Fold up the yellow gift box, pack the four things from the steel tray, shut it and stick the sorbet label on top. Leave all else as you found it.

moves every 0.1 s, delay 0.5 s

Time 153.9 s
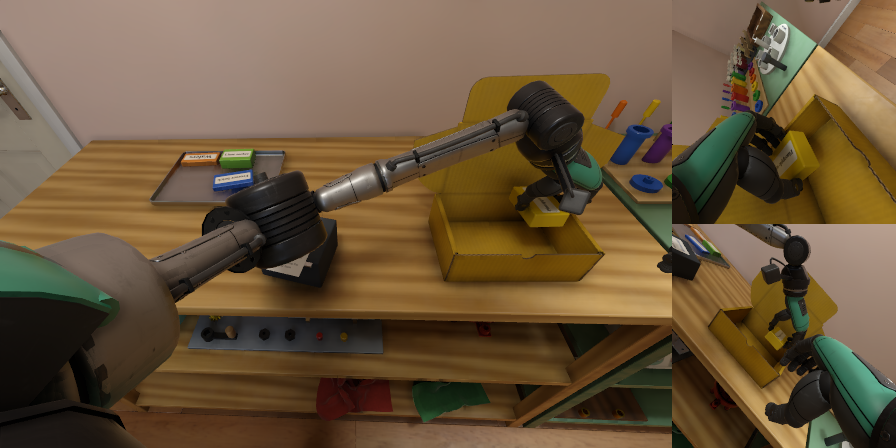C546 R597580293499593536471465589055t515512624i521582625m504582626r487582622l473585609e615535171 L585593343501594534400500502051t515487625i521421625m504421626r488425622l472425609e480565311 E527541

L500515500
hold
L499501500
hold
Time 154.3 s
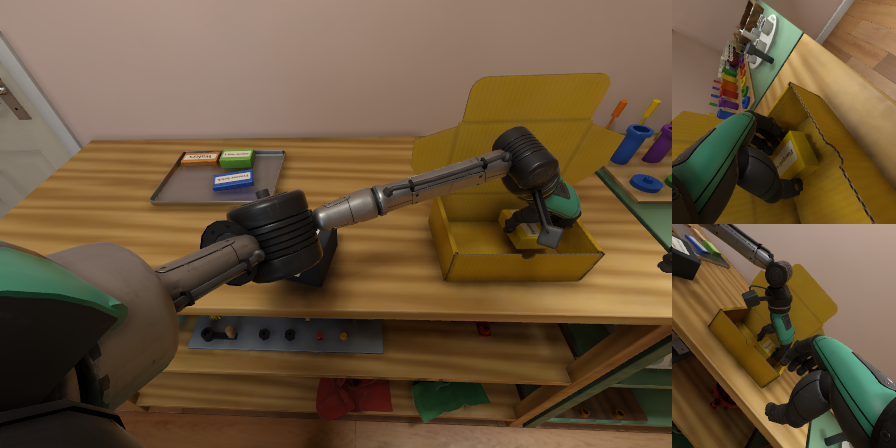C547 R597580293499593536471465589055t515512624i521582625m504582626r487582622l473585609e615535171 L585610343501594534400500502051t515487625i521421625m504421626r488425622l472425609e479571309 E527541

hold
L500502500
L500504500
L499506500
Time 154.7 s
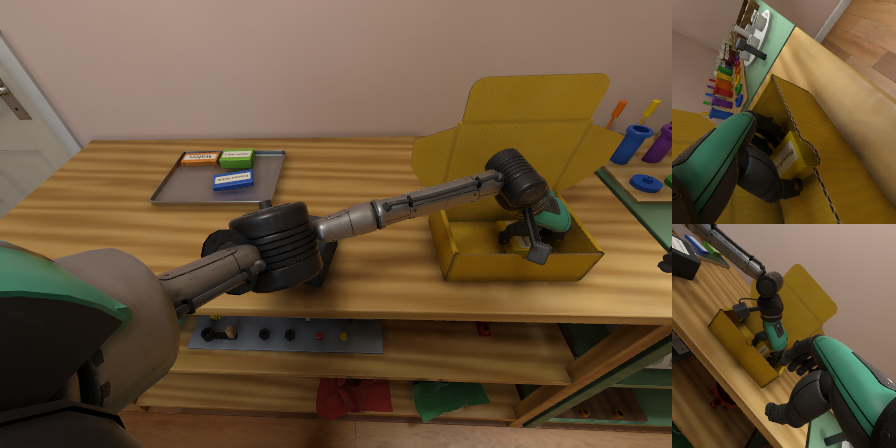C546 R597580293499593536471465589055t515512624i521582625m504582626r487582622l473585609e615535171 L585614343501594534400500502051t516487625i521421625m504421626r487426622l472425609e479572308 E527541

L500499500500500500500
L499498501
L500499501499500501500
hold
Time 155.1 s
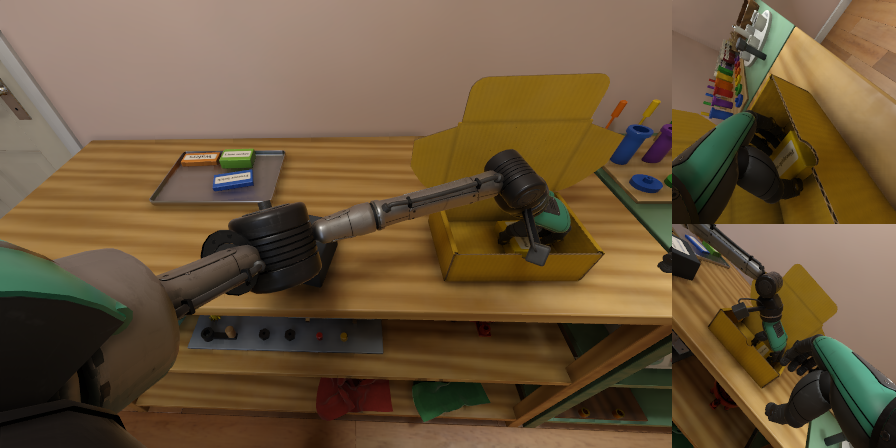C546 R597580293499593536471465589055t515512624i521582625m504582626r487582622l473585609e615535171 L585614343502594535400501502051t516488625i521421625m504421626r487426621l472425609e479573308 E527541

hold
hold
L499501501t500488498i500506499m500504499r500501500
L499502501t500496500i500502500m500501500
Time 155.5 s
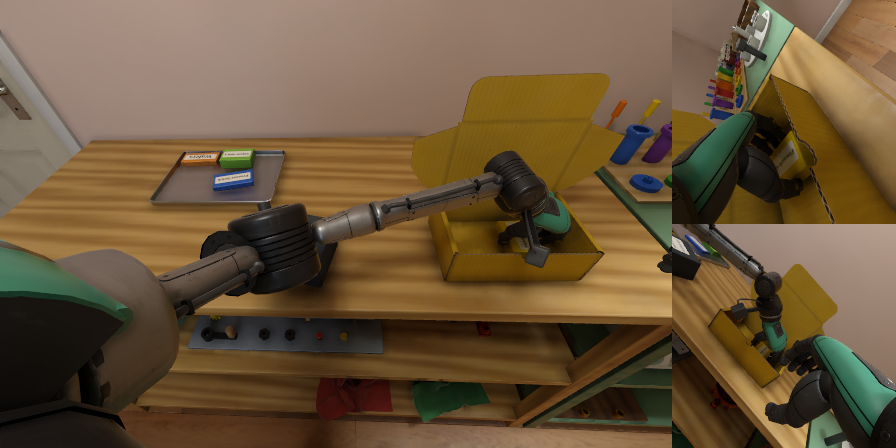C547 R597580293499593536471465589055t515512624i521582625m504582626r487582622l473585609e615535171 L585614343502594535400501502051t516488625i521421625m504421626r487426621l472425609e479573308 E527541

L499503500t500501500i500499500m500499500r500499500l500499500
L499500500t500501500i500499500m500498500r500498500l500498500
L500483500t500501500i500498500m500498500r500497500l500497500
L501463501t500502500i500498500m500497500r500496500l500497500
L501450500t500505500i500494500m500495500r500492500l500493500
L497451500500499501500t500508500i500491500m500491500r500486500l500487499
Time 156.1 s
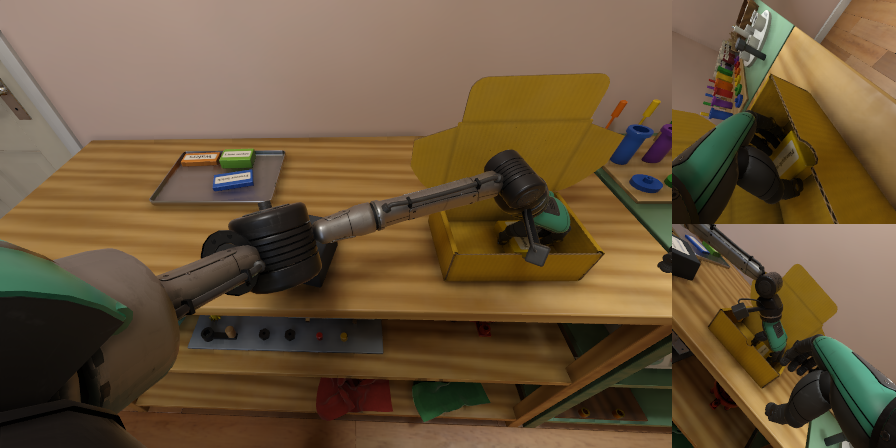C546 R597580293499593536471465589055t515512624i521582625m504582626r487582622l473585609e615535171 L585615343501594535400501503052t516488625i521421625m504421626r487426621l472425609e479573308 E527541

L479463498499493501500t499506500m500493500
L458477497499487500500r500493500
L444489498500484500500
L442493499500483500500l500499500
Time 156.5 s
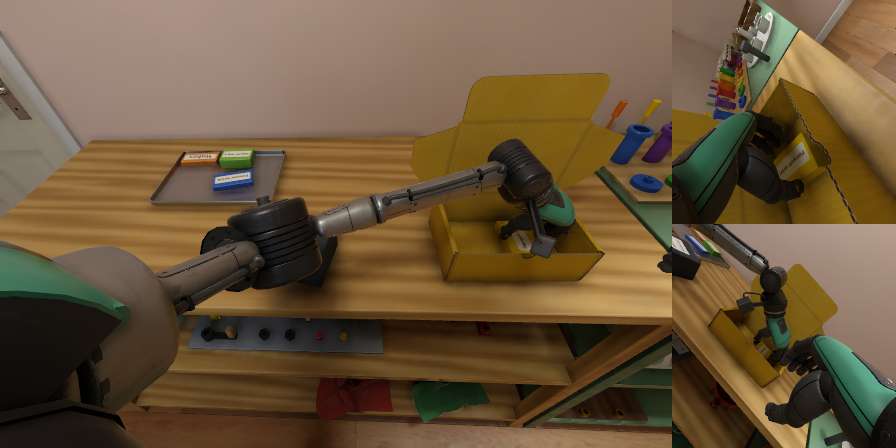C547 R597580293499593536471465589055t515512624i521582625m504582626r487582622l473585609e615535171 L585605343501594535400500502057t516490625i521418626m504418626r487422621l472421609e479569310 E527541

L442496501500483501500t500499500e456506505
L443497502499483501500e456503503
L443498503499483501500
L443498504500483501500
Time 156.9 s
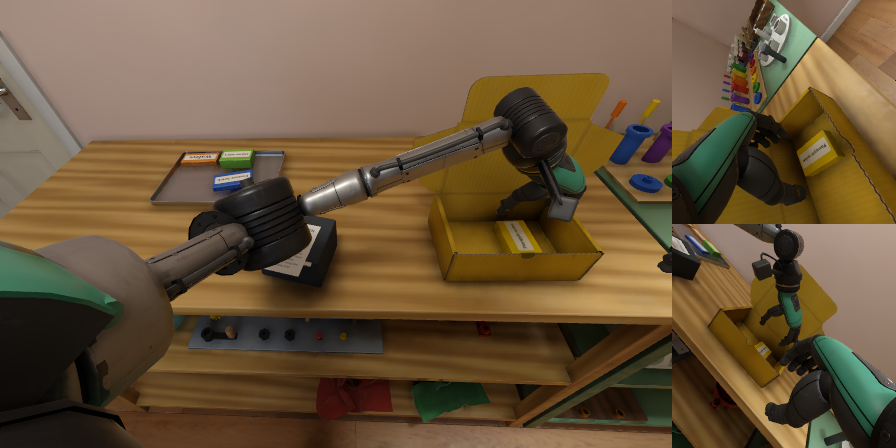C546 R597580293499593536471465589055t515512624i521582625m504582626r487582622l473585609e615535171 L574592342497594534400500491072t515497625i521410626m504410626r487410621l472409608e468569314 E527541

L442498506500483501500
L442499507500483501500
L442500508499483501500
L443500509499483501500
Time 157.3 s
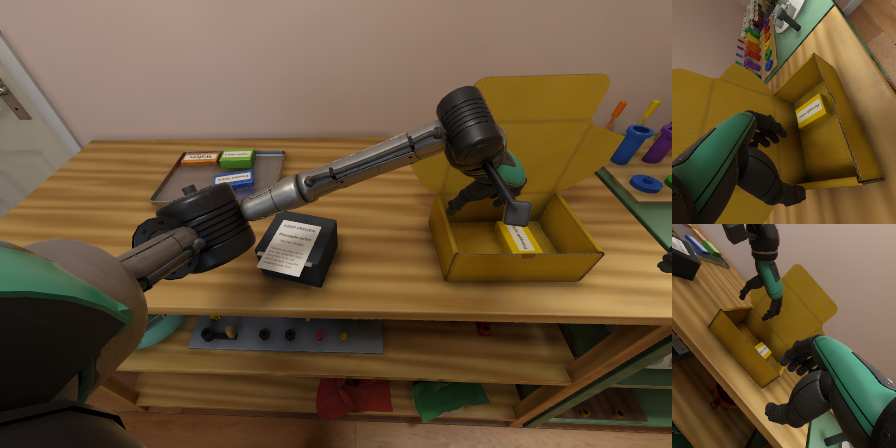C546 R597580293499593536471465589055t515512624i521582625m504582626r487582622l473585609e615535171 L550590343489594532406501467071t515496625i521410626m504410626r487410621l472408608e450572315 E527541

L443500511500483501500
L443500512500483501500
L443501514500483501500e459483487
L444501515500483501500
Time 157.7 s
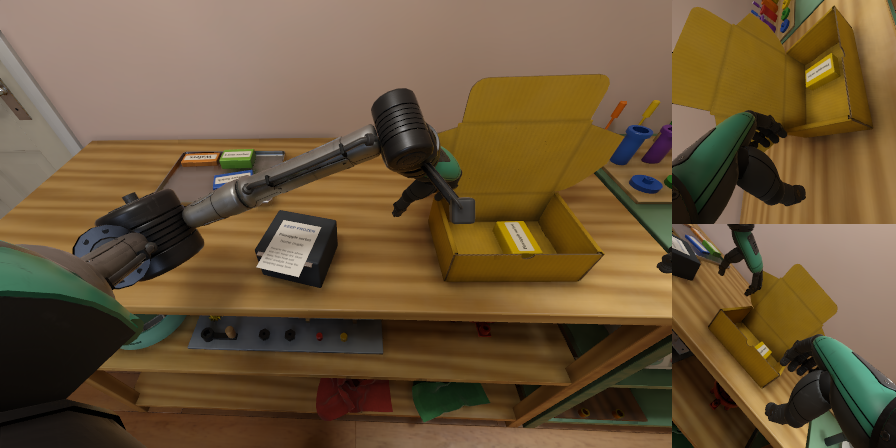C546 R597580293499593536471465589055t515512624i521582625m504582626r487582622l473585609e615535171 L526589345482594529416501446071t515496625i521410626m504410626r487410621l472408608e432572313 E527541

L445501517500483501500
L446501518500483500500
L446502520500483500500
L447502522500483500500
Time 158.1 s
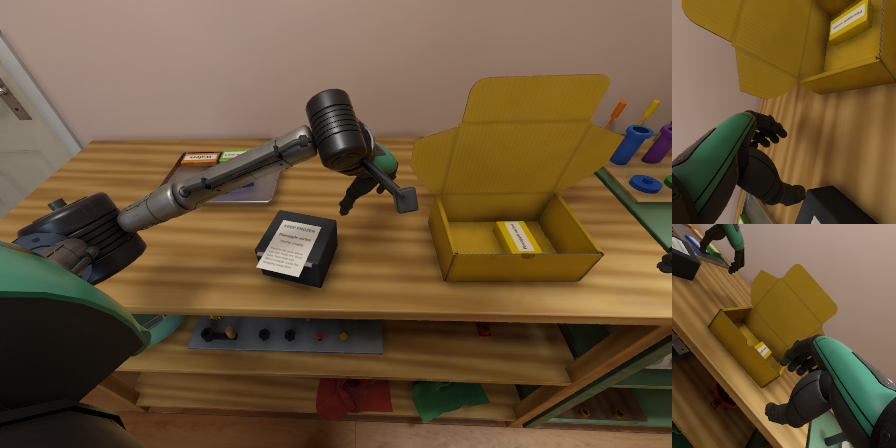C546 R597580293499593536471465589055t515512624i521582625m504582626r487582622l473585609e615536171 L503589350475594524431500427071t515496625i521410626m504410626r487410621l472408608e415567308 E527541

L448502525500483501500
L449503528500483501500
L451505530500484500500
L453505533500484500500
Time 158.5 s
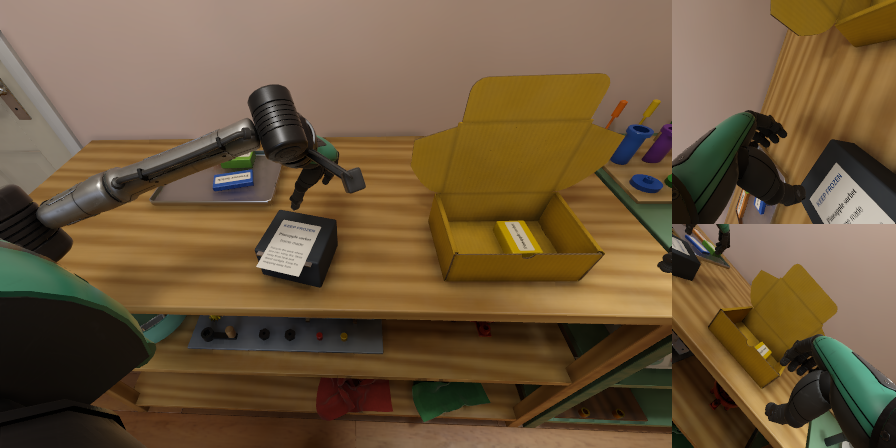C547 R597580293499593536471465589055t515512624i521582625m504582626r487582622l473585609e615535171 L480590357470594517451500413071t515496625i521410626m504410626r487410621l472408608e400557301 E527541

L455507536500483500500
L459508540501483500500
L464510545501483501500
L470513548500483501500e527524520
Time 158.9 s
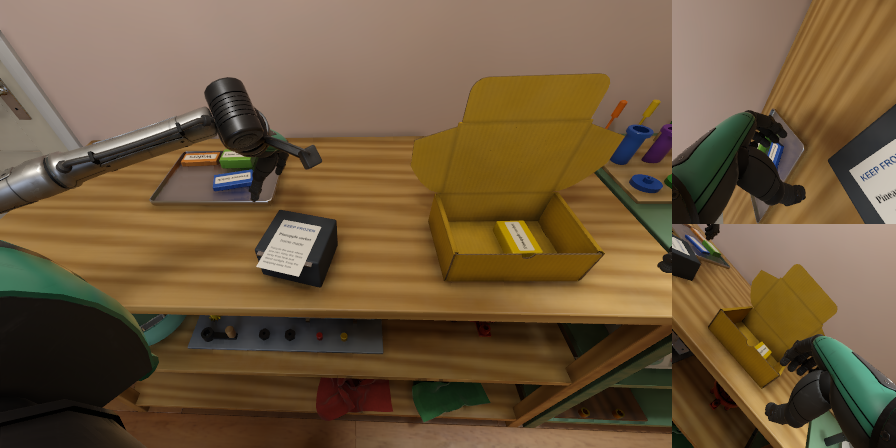C547 R597580293499593536471465589055t515512624i521582625m504582626r487582622l473585609e615535171 L458592368467594509474499404071t515496625i521410626m504410626r487410621l472408608e393549296 E527541

L478518549500484501500
L485521547501485501500
L494516530501490501500
hold
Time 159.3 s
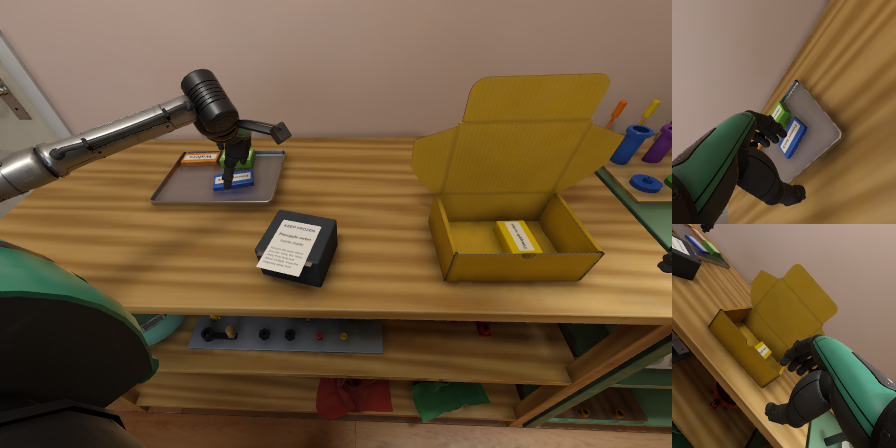C546 R597580293499593536471465589055t515512624i521582625m504582626r487582622l473585609e615535171 L441595383466594500497499400071t515496625i521410626m504410626r487410621l472408608e397553299 E527541

hold
hold
hold
hold
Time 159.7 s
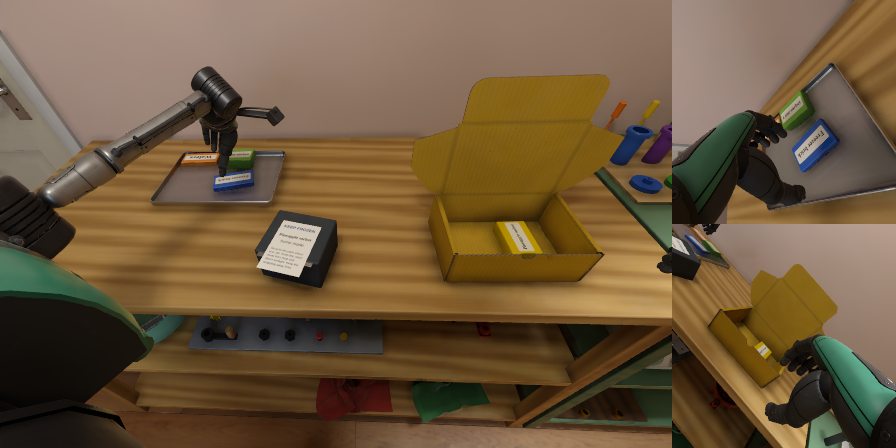C546 R597580293499593536471465589055t515512624i521582625m504582626r487582622l473585609e615535171 L432602402466594492520498402071t515496625i521410626m504410626r487410621l472408608e411562308 E527541

L501501501
hold
hold
hold
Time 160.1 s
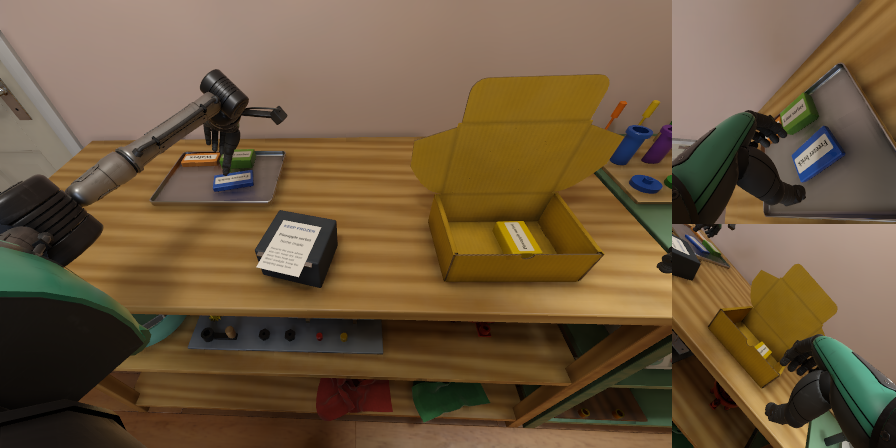C546 R597580293499593536471465589055t515512624i521582625m504582626r487582622l473585609e615536171 L432603403466594492521500402071t515496625i521410626m504410626r487410621l472408608e412562308 E527541

L495519501500501500500t500501500r500499500l500499500
L491536502500502500500
L492535501
L497518501
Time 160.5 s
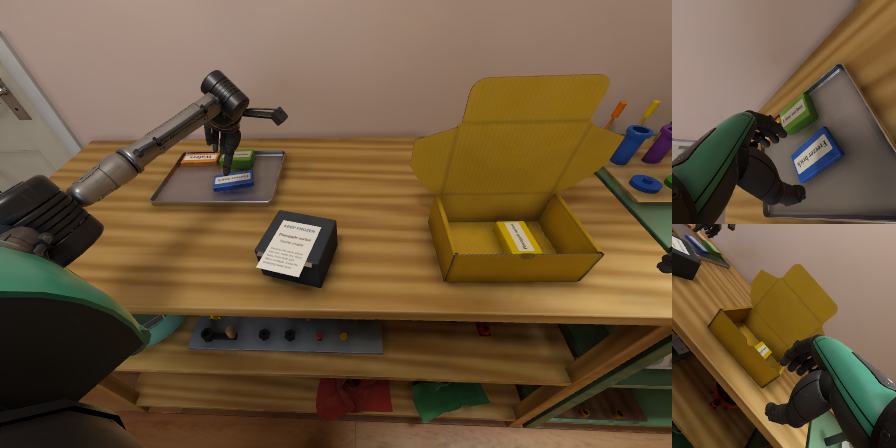C546 R597580293499593536471465589055t515512624i521582625m504582626r487582622l473585609e615535171 L432603403466594492521500402071t515496625i521410626m504410626r487410621l472408608e412562308 E527541

L500506500
hold
hold
L500500500
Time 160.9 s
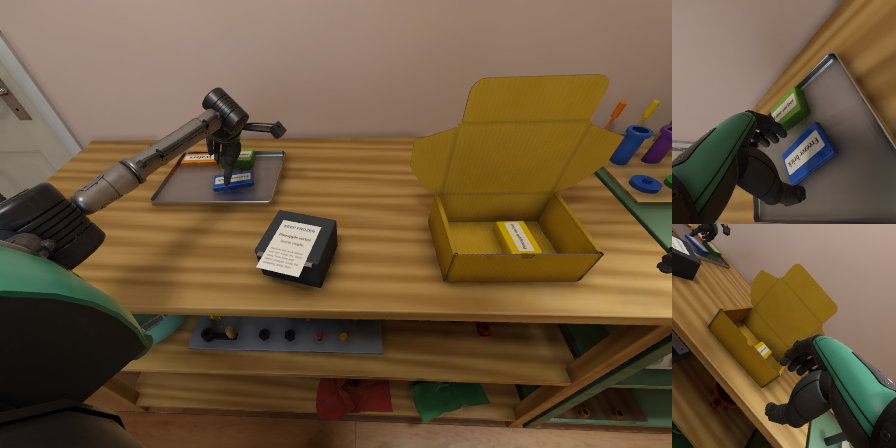C546 R597580293499593536471465589055t515512624i521582625m504582626r487582622l473585609e615535171 L430613404466594493519499402072t515497625i521410626m504410626r487409621l473408608e412565307 E527541

hold
hold
L500501500
L501502500
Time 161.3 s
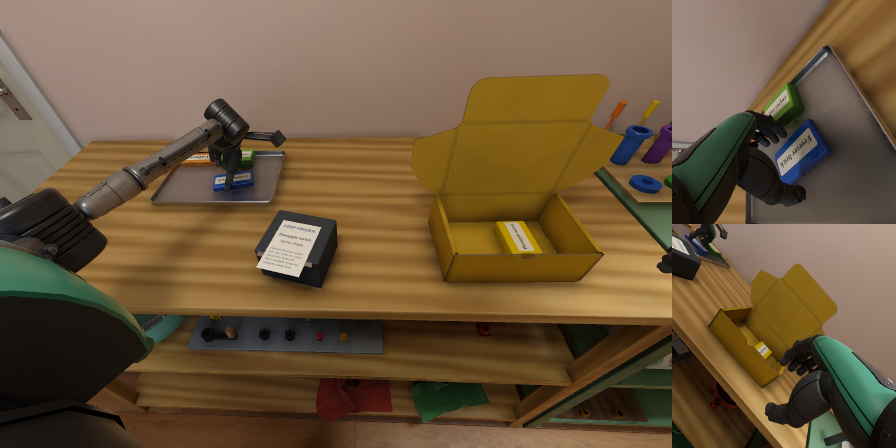C546 R597580293499593536471465589055t515512624i521582625m504582626r487582622l473585609e615535171 L430615404466594493519500402072t515497625i521410626m504410626r487409621l473408608e412565307 E527541

L501504500
L500505500
L500505500
L500505500500500499500
L500505500
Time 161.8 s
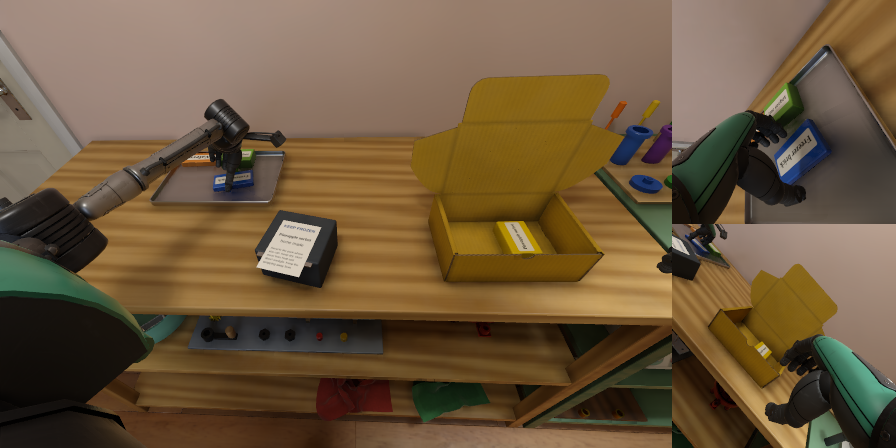C546 R597580293499593536471465589055t515512624i521582625m504582626r487582622l473585609e615535171 L430616404466594493519500402072t515497625i521410626m504410626r487409621l473408608e412565307 E527541

L500505500
L500499500i500499500
L499499500
hold
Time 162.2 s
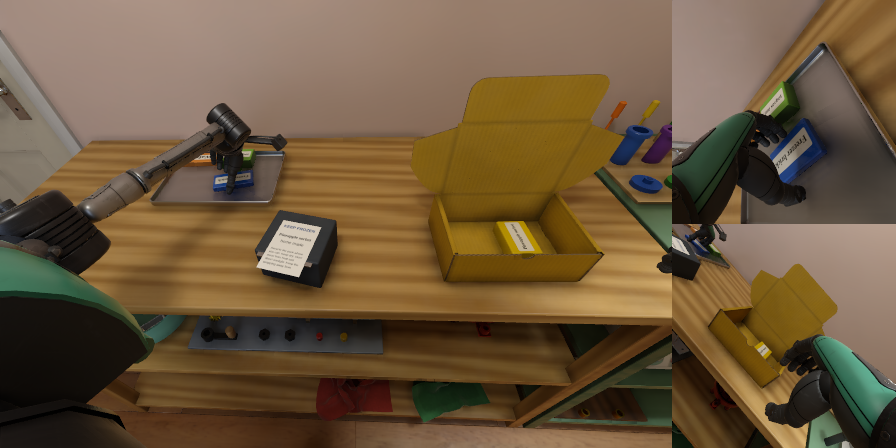C546 R597580293499593536471465589055t515512624i521582625m504582626r487582622l473585609e615535171 L430618404466594493519499402072t515497625i521410626m504410626r487409621l473408608e413566307 E527541

hold
hold
hold
L500499500t500496500i500505500m500505500r500506500l500505501
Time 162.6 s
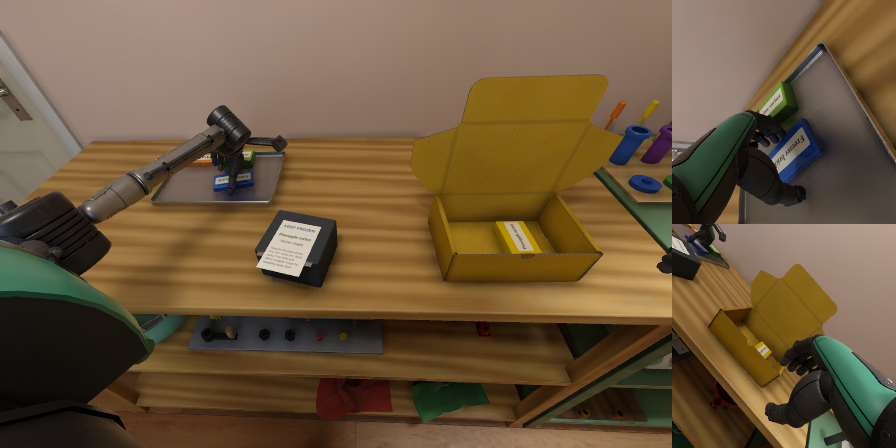C546 R597580293499593536471465589055t515512624i521582625m504582626r487582622l473585609e615535171 L430618404467594493519500402072t515497625i521409625m504410626r487409621l473408608e412566307 E527541

hold
L500498500m500505500r500506500l500504500
L500499500501500500500t500496500i500505500m500505500r500505500l499500499
Li500505500m500505500r500505500l499498499
L500500500t500496500i500505500m500505500r500505500l499497498
